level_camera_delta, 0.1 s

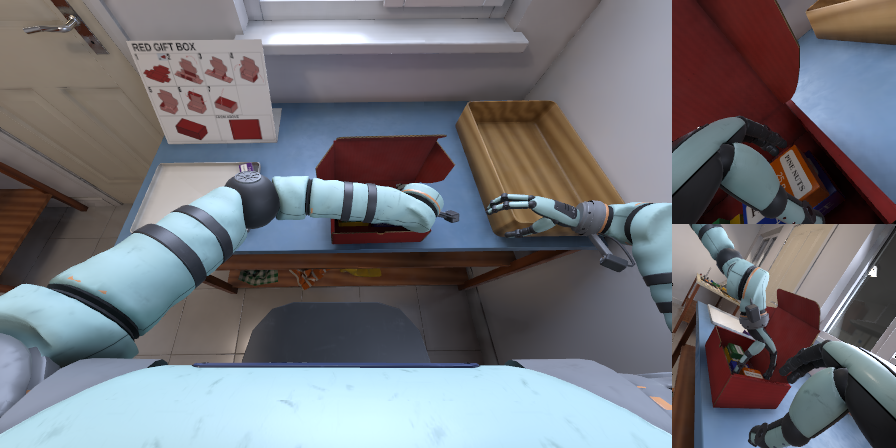R 360 437 221, -54 84 6, -67 -47 58, 59, tips 13 3 104, 18 75 105, 4 76 105. L 184 522 306, 17 99 1, 3 1 -100, 73, tips 13 4 105, 18 -82 106, 3 -82 105. Base. Head 0 56. Camera 1342, 0 90 44, 100 0 0

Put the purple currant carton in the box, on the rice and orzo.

R500500500500500500499t500500500i500500501m500499500 L493474493500500500501t500501500i500500500m500499501 B500500500
